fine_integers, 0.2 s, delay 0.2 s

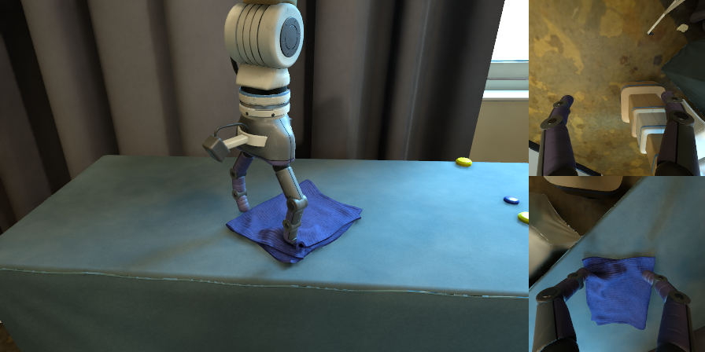R 222 -526 48, 4 0 -100, 100 5 4, 79, tips 0 -49 147, 0 46 148. L 559 279 223, 0 0 -100, 0 -100 0, 126, tips 0 75 146, 0 -74 147. Camera -123 -257 320, 71 -56 -44, -63 -78 -3
22178,-52598,4770,21502,22564,394,7861,0,-4936,14665,0,4585,14755,55870,27931,22329,-31396,-2,46,12610,0,7455,14602,0,-7409,14653

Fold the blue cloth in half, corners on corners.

22327,-54667,4830,21327,22769,401,7947,0,-4521,14642,0,4473,14695,55890,27888,22317,-31395,-7,38,12610,0,7455,14602,0,-7408,14653
